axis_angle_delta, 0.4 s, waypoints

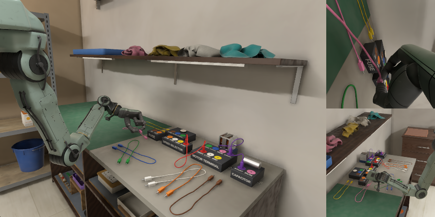R 590 55 62, 8 -70 -71, 98 -9 19, 0, tips 21 42 129, 25 68 131, 8 53 77, -13 50 68. Base. Camera -25 -810 468, 65 72 -25, 75 -66 3

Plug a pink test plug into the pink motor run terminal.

position: -4.1 -10.2 4.5; rotation: 0.55 -0.64 -0.54 26.5; gripper: 0.0; thumb: 0.3 1.5 -0.8; index: 0.3 -1.4 -0.9; middle: 0.0 0.0 0.0; ring: 0.0 0.1 -0.1
base: 0.0 0.0 0.0
